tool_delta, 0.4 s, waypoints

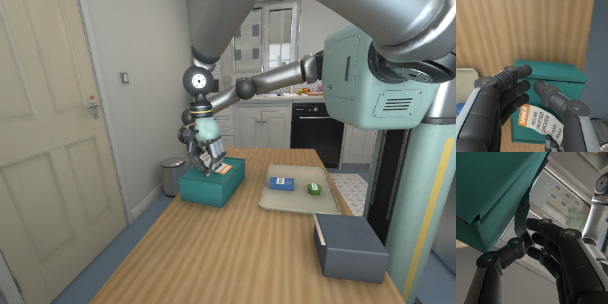R -81 238 710, 47 7 -88, 58 -78 24, 0, tips 0 -8 144, 23 0 145, 0 7 147, -23 -1 145. L -69 234 566, 2 100 0, -93 2 37, 4, tips 0 11 145, 23 -9 147, 0 -10 146, -23 -10 146. Base. Camera 359, -1 32 95, 100 4 0

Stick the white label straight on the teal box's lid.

R498498501497504500500t500504498i500498499m500494497r500500500 L500500500500500500499t500500500i500500500m500499500r500500500 B500500500
